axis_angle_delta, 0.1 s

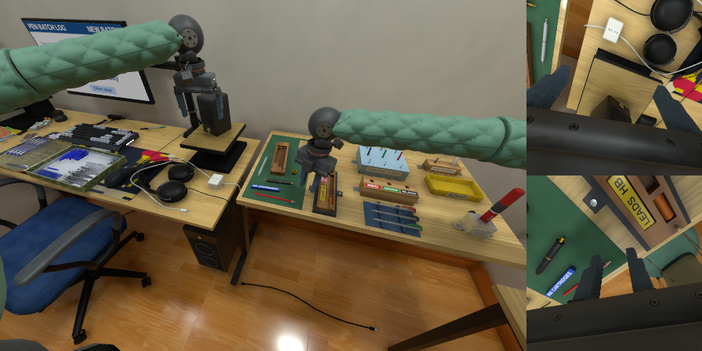R 621 -74 64, -9 7 -99, -61 -79 0, 32. L 734 286 235, 0 0 -100, 0 100 0, 110. Camera 146 12 520, 74 9 -67, 13 -99 0

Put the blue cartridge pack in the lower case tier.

right position: 0.7 4.0 0.1; rotation: -0.06 -0.07 -1.00 15.6
left position: 0.0 0.0 0.0; rotation: 0.53 -0.85 0.02 0.1
